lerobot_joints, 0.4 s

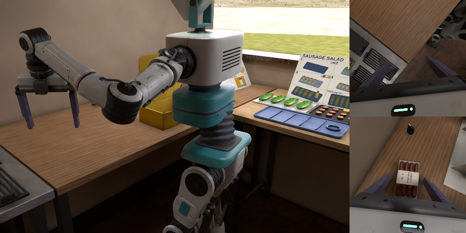R joints 84 42 -107 39 -111 71 92, 594 -609 31, 5 -54 -84, -100 -9 0, 112. L joints 118 107 -92 105 -82 109 -51, 286 535 202, 11 -14 -98, -79 -61 0, 128. Torso joints 386. Base. Camera -488 1051 550, 50 -79 -36, -84 -54 0
{"right_j1.pos": 84.0, "right_j2.pos": 41.5, "right_j3.pos": -106.7, "right_j4.pos": 39.4, "right_j5.pos": -111.3, "right_j6.pos": 71.4, "right_j7.pos": 92.1, "right_grip.pos": 87, "left_j1.pos": 118.1, "left_j2.pos": 107.0, "left_j3.pos": -92.2, "left_j4.pos": 105.5, "left_j5.pos": -82.5, "left_j6.pos": 109.4, "left_j7.pos": -50.7, "left_grip.pos": 100, "t1.pos": 385.7, "forward.pos": 0.0, "left.pos": 0.0, "turn_left.pos": 0.0}

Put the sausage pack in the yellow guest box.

{"right_j1.pos": 82.3, "right_j2.pos": 40.4, "right_j3.pos": -106.5, "right_j4.pos": 37.4, "right_j5.pos": -111.1, "right_j6.pos": 69.9, "right_j7.pos": 92.2, "right_grip.pos": 87, "left_j1.pos": 118.1, "left_j2.pos": 107.0, "left_j3.pos": -92.2, "left_j4.pos": 105.5, "left_j5.pos": -82.5, "left_j6.pos": 109.4, "left_j7.pos": -50.7, "left_grip.pos": 100, "t1.pos": 385.7, "forward.pos": 0.0, "left.pos": 0.0, "turn_left.pos": 0.0}
